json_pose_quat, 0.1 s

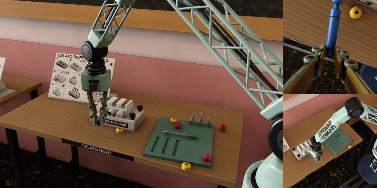R 797 -291 129, -2 1 -100, -98 -21 2, 22. Base. Camera 206 712 765, 32 -86 -40, -93 -36 2
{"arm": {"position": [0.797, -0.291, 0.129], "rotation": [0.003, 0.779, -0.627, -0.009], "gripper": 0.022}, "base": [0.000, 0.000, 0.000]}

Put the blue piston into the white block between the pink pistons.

{"arm": {"position": [0.817, -0.286, 0.125], "rotation": [-0.003, 0.718, -0.696, -0.001], "gripper": 0.013}}
